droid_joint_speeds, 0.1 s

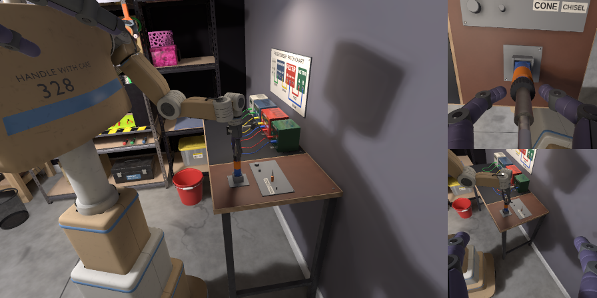R joints 85 70 -30 112 -83 41 165, 348 -258 1470, 26 80 -54, 97 -24 11, 126, tips 0 -74 146, 0 74 147. L joints 29 5 -6 65 68 -98 49, 418 355 975, 1 -1 -100, 40 -91 1, 39, tips 0 29 146, 0 -27 146. Torso joints 746. Base. Camera 565 -479 1468, -21 85 -48, 98 20 -7

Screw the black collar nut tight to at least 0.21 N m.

[0.02, -0.01, 0.00, -0.01, -0.01, 0.00, 0.00, 0.00, 0.000, 0.000, 0.000, 0.000, 0.000, 0.000, -0.03, 0.01, 0.01, 0.05, -0.01, 0.00, 1.32, 0.75, 0.000, -0.021, 0.000, 0.000, 0.021, 0.000, -0.003, 0.000, 0.000, 0.00]
